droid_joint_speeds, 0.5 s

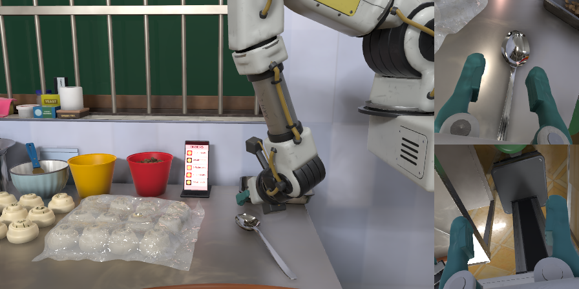R joints -34 18 -5 107 2 55 29, 401 21 319, 0 0 -100, 0 -100 0, 72. L joints 109 61 4 142 -71 -60 153, 179 402 118, 80 31 -52, 37 -93 0, 41. Torso joints 769. Camera -552 437 388, 97 6 -22, 6 -100 0

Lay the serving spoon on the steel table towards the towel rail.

done
